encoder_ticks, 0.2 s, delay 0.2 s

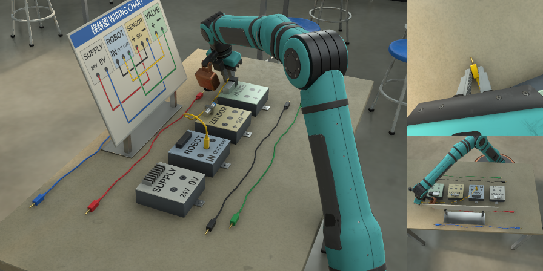R joints 41 27 80 -21 63 -113, 693 -635 15, -6 -36 -93, -99 17 0, 16. Camera 40 865 835, 38 -75 -54, -89 -45 1
2510,2357,2961,1812,2762,765,16

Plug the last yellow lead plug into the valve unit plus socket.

2513,2352,2948,1836,2779,751,0
